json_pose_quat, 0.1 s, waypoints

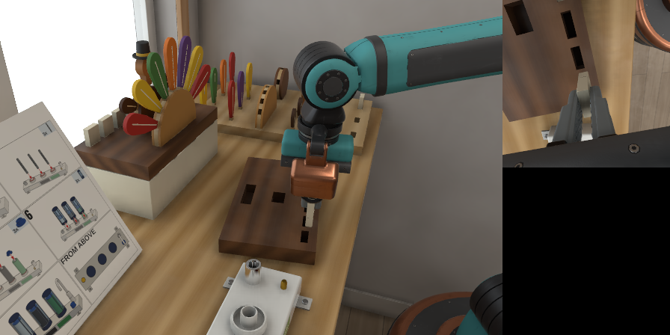R 498 202 103, 0 -1 -100, -99 -16 0, 11. Base. Camera 395 855 554, 27 -82 -51, -95 -33 3
{"arm": {"position": [0.498, 0.202, 0.103], "rotation": [0.004, 0.761, -0.649, 0.001], "gripper": 0.011}, "base": [0.000, 0.000, 0.000]}

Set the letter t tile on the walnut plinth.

{"arm": {"position": [0.500, 0.218, 0.093], "rotation": [0.001, 0.761, -0.649, -0.002], "gripper": 0.000}, "base": [0.000, 0.000, 0.001]}
